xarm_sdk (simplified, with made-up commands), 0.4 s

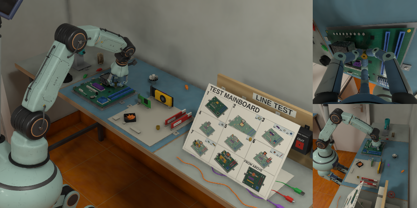R 524 145 43, 1 37 -93, -57 -76 -31, 13, tips 0 -15 147, 12 5 145, -13 7 146. Base. Camera -659 -1385 1148, 58 61 -54, 72 -69 0
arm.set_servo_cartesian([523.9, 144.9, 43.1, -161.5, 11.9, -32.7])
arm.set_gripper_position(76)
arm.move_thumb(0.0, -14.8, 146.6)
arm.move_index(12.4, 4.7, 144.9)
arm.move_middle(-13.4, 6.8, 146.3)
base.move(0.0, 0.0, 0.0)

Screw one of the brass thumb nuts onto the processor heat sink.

arm.set_servo_cartesian([523.6, 145.6, 42.6, -176.6, 21.8, -81.8])
arm.set_gripper_position(0)
arm.move_thumb(0.0, -4.2, 141.0)
arm.move_index(1.3, -0.1, 139.9)
arm.move_middle(-2.3, -0.1, 139.4)
base.move(0.1, 0.0, 0.0)
